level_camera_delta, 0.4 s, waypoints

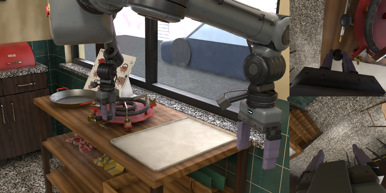R 260 367 717, 0 100 0, 30 0 -95, 94. L -168 535 1422, 0 100 0, 79 0 62, 31. Base. Camera 1484, 0 30 95, 100 1 0

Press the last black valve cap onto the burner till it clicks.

R500500500500500500500 L417500611500500499470 B500500500
